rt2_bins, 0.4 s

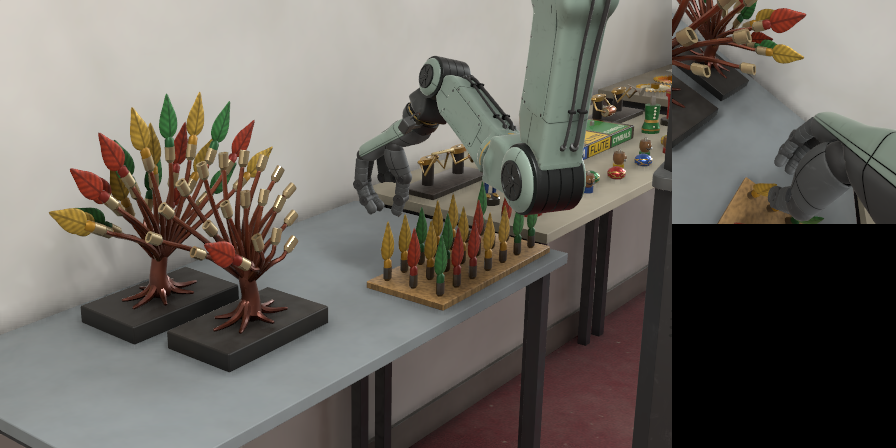R 483 -276 161, -6 -1 -100, 98 -20 -5, 28, tips 19 33 148, 31 79 149, 8 80 150, -13 48 80. Camera -335 1429 780, 45 -83 -33, -88 -47 -1

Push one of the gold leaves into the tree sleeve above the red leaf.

0 126 121 125 131 119 128 193 128 128 128 128 128 128 128 128 128 128 128 128
